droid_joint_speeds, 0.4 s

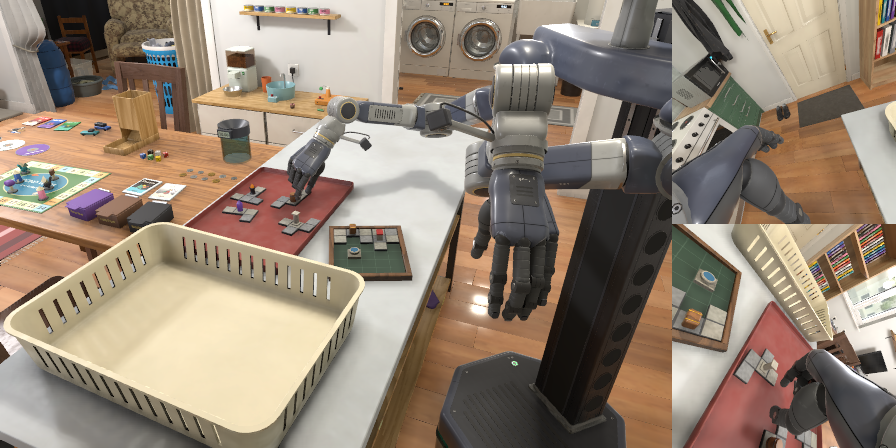R joints 75 64 -73 83 73 -62 -45, 546 -418 75, 21 -23 -95, 78 62 2, 17, tips 15 24 125, 15 69 126, 6 44 71, -10 40 66, -22 39 59. L joints -37 82 48 94 -88 -96 17, 506 293 284, 10 -6 -99, -36 -93 2, 96, tips 15 12 123, 21 -106 124, 4 -106 125, -13 -107 122, -28 -104 102. Torso joints 521. Base. Camera 855 699 659, -29 -81 -51, -94 34 -1

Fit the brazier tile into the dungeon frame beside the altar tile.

[-0.43, 0.18, 0.12, -0.87, -0.68, 0.52, 0.82, 0.82, 0.000, 0.000, 0.000, 0.000, 0.000, 0.000, 0.000, -0.001, 0.005, 0.000, 0.000, 0.000, 0.002, -0.001, 0.004, 0.00, 0.00, 0.00, 0.00, 0.00, 0.00, 0.00, 0.00, 0.000, 0.000, 0.000, 0.000, 0.000, 0.000, 0.000, 0.000, 0.000, 0.000, 0.000, 0.000, 0.000, 0.000, 0.000, -0.001, 0.000, 0.000, 0.000]
